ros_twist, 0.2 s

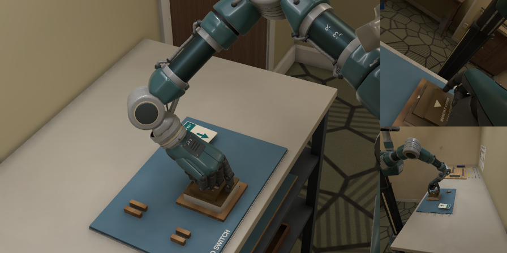R 425 -212 56, -4 -15 -99, -98 20 1, 44, tips 15 6 124, 15 87 126, 7 43 69, -10 42 60, -22 41 54. Camera 161 612 920, 26 -72 -64, -95 -30 -6

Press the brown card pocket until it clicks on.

twist: {linear: {x: 0.003, y: -0.002, z: 0.012}, angular: {x: 0.00, y: 0.00, z: 0.00}}
gripper: {position: 0.045}
thumb: {thumb_x: 0.000, thumb_y: 0.000, thumb_z: 0.000}
index: {index_x: 0.000, index_y: 0.000, index_z: 0.000}
middle: {middle_x: 0.000, middle_y: -0.002, middle_z: 0.018}
ring: {ring_x: 0.000, ring_y: 0.004, ring_z: 0.001}
little: {little_x: -0.005, little_y: 0.004, little_z: 0.000}
